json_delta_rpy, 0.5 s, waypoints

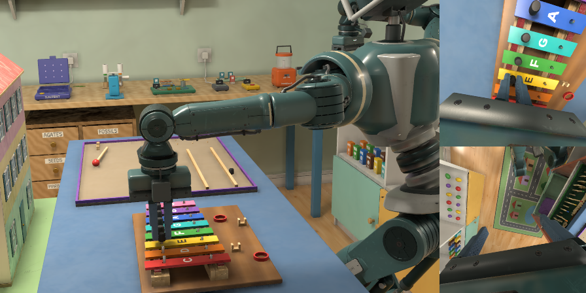R 339 -241 228, 0 0 -100, 0 100 0, 110. L 34 738 65, 1 0 -100, -52 -85 0, 13. Base. Camera -797 1328 505, 72 -64 -26, -67 -74 -2

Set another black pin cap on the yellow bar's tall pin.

{"right": {"position": {"x": -0.1, "y": -0.5, "z": -0.1}}, "left": {"position": {"x": 0.1, "y": -0.1, "z": -3.6}, "rotation": {"roll": 0.1, "pitch": 0.6, "yaw": 0.5}, "grip": 0.21}, "base": {"forward": 0.3, "left": -0.3, "turn_left": 0.0}}
